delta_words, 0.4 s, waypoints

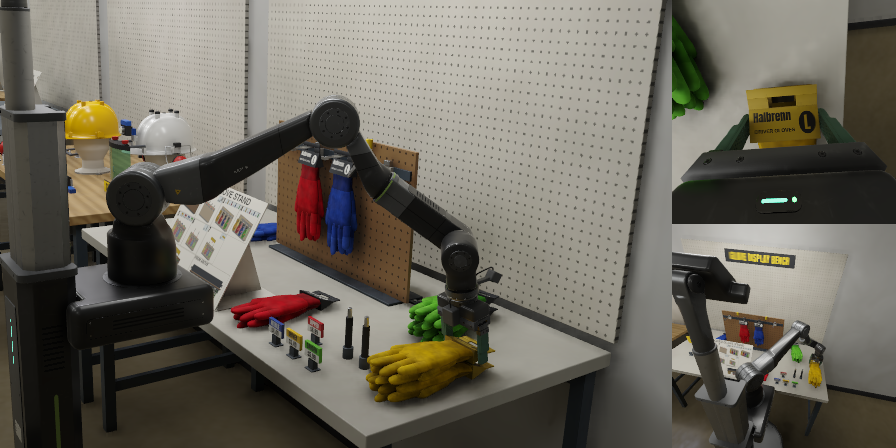R 304 666 1536, 15 98 12, 58 1 -81, 92. Base. Camera 718, 1 25 97, 100 -4 0

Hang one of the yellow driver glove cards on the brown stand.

R right 0 tipaway 0 close 4 B500500500
